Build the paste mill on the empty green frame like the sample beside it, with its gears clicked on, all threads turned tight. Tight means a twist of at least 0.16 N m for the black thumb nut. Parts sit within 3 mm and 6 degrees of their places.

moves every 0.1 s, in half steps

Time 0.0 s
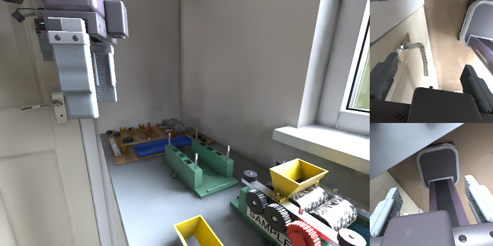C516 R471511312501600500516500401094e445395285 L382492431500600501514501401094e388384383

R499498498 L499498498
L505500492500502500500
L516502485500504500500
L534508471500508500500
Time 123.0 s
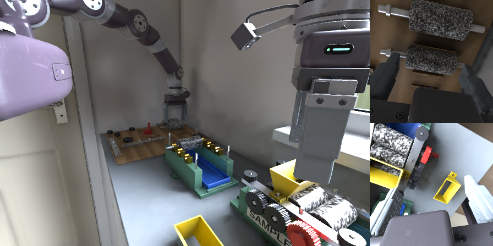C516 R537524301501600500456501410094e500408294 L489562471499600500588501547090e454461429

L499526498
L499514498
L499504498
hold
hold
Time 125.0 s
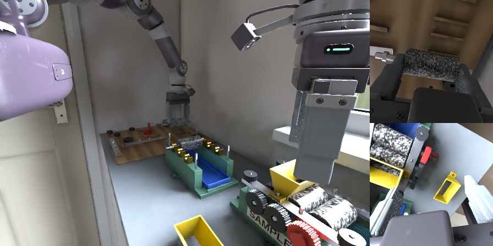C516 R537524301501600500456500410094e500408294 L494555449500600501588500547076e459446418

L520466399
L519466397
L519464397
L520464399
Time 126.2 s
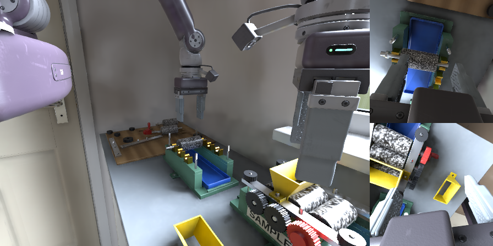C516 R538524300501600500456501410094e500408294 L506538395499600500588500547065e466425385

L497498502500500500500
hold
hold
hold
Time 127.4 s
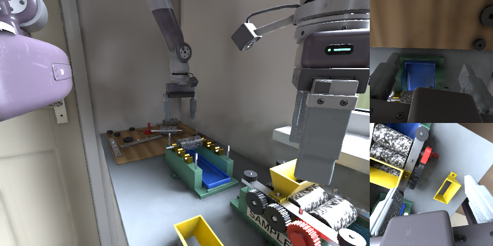C516 R538524300501600500456501410094e500408294 L497544417500600499595500531090e462429401

L462520587502522499500
L460522588502520499500
L461522590502520499500
L463520586503520501500
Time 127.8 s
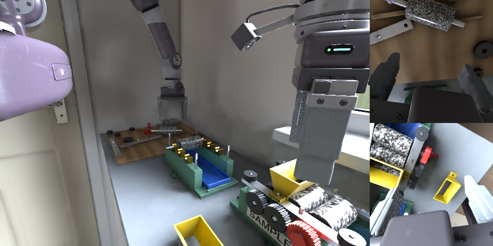C516 R537524301501600500456501410094e500408294 L488549439500600499599500514090e457435414

L469518573503516501500
L477516556500512500500
L486516530500508500500
L493516512
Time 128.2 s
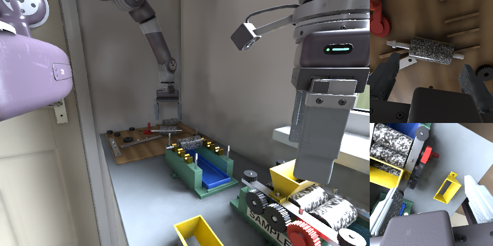C516 R537524301501600500456501410094e500408294 L483554451500600499600500504090e453441421

L497510502
hold
hold
hold
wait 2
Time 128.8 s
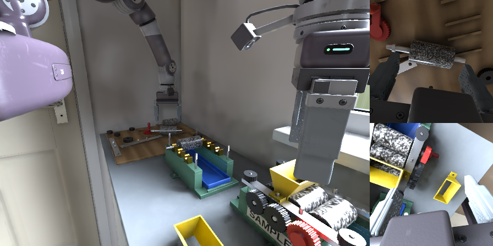C516 R537524301501600500456501410094e500408294 L482555452500600499600500504090e453442422

L501498497
hold
hold
hold
L498506497
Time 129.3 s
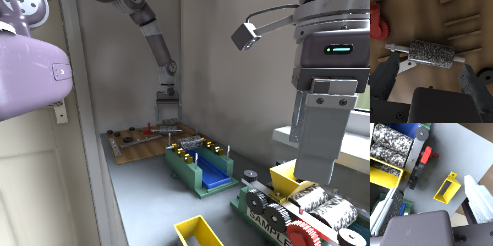C516 R537524301501600500456501410094e500408294 L483555452500600499600500504090e454442422

L498516497500502500500
L499530496
L499536496
L498532497
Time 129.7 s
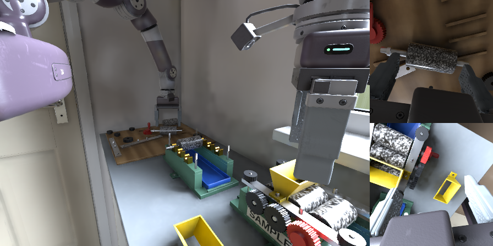C516 R537524301501600500456501410094e500408294 L483561451500600499600500503090e455448422

L497520499
L497510499
hold
L499498498
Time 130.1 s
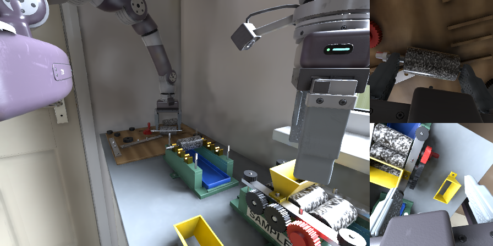C516 R537524301501600500456501410094e500408294 L483565451500600499600500503090e455450423

L499498498502500499475
L499498498
hold
hold
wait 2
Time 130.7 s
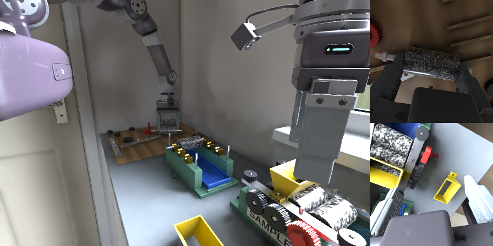C516 R537524301501600500456501410094e500408294 L483565451500600500600500503076e455450423

L499486498
L499470496
L505450482500498500500
L512436463500494500500
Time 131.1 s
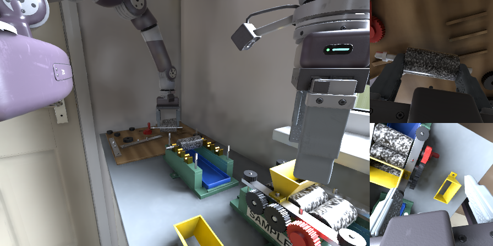C516 R537524301501600500456500410094e500408294 L483559449500600500600500504076e455445421

L522442438500488500500
L527456418500486500500
L532464407498484501500
L534468406498484501500
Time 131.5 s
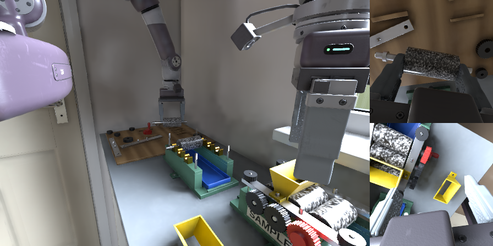C516 R537524301501600500456500410094e500408294 L489549433500600500599500514076e458434410

L533468404500484500500
L531468405500484500500
L531468405499484498500
L532468407499484498500
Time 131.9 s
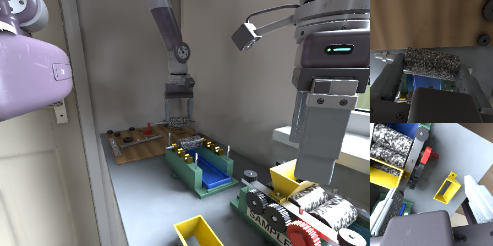C516 R538524301501600500456500410094e500408294 L497543412500600501597500526076e462427396

L531468408498484501500
L532468407500484500500
L532470407499484498500
L533472409499484498500
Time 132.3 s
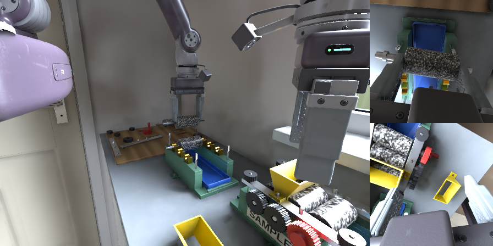C516 R538524300501600500456500410094e500408294 L504537392500600500593500538076e464423383

L528486419500486500500
L523504430500488500500
L515532454499492498500
L507556478
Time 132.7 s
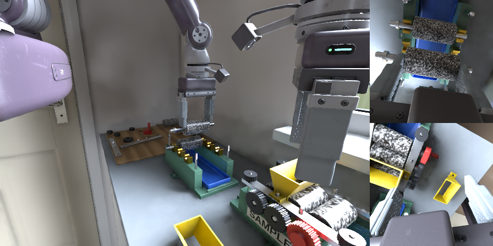C516 R538524300501600500456501410094e500408294 L509539377500600501589500546076e468426374

L503552493
L500532500
L496514501
hold
